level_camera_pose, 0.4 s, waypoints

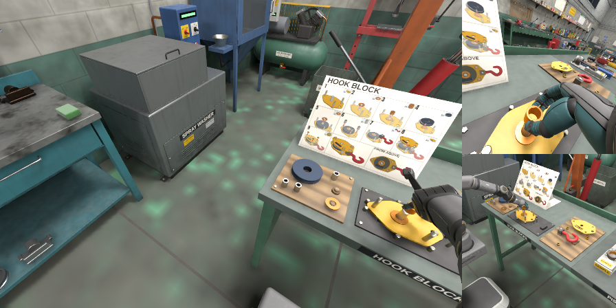R 517 493 292, 4 89 45, 100 0 -9, 23, tips 13 21 105, 20 57 105, 5 57 105. Base. Camera 571, 0 69 72, 100 0 0
R629623323504589545600500491023t500500500i500500500m500500500 B500500500

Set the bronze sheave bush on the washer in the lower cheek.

R629625324504589545600500491009t501511498i499493498m500497499
